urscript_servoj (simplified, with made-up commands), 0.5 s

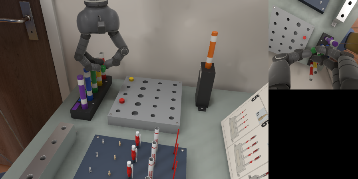R joints 120 22 -110 124 -68 18 5, 586 -7 115, 1 -1 -100, -100 -10 -1, 4, tips 0 -16 159, 15 16 161, -15 6 158. Torso joints 586. Camera 633 -598 418, 6 83 -55, 100 -8 -1
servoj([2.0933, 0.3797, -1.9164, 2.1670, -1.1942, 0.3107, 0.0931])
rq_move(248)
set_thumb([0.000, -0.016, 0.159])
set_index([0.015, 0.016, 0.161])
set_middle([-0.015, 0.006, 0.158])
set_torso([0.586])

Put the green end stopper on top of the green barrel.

servoj([2.0939, 0.2761, -1.8644, 2.1800, -1.1743, 0.3252, 0.2250])
rq_move(255)
set_thumb([0.000, -0.012, 0.156])
set_index([0.015, 0.010, 0.158])
